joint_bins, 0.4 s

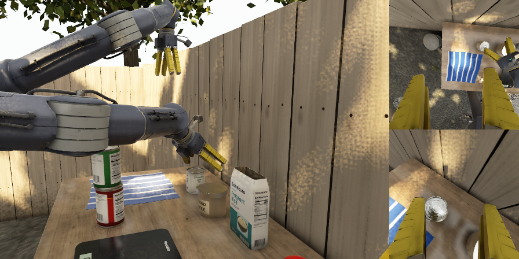R joints 84 -14 -94 58 -130 51 -161, 701 347 118, 45 56 -70, 77 -63 0, 110. L joints 113 -2 77 72 17 140 80, 550 563 428, 0 0 -100, 51 -86 0, 110. Camera 667 -582 383, -1 99 -16, 100 1 0

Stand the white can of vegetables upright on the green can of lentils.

132 128 124 139 146 120 111 255 128 128 128 128 128 128 128 255
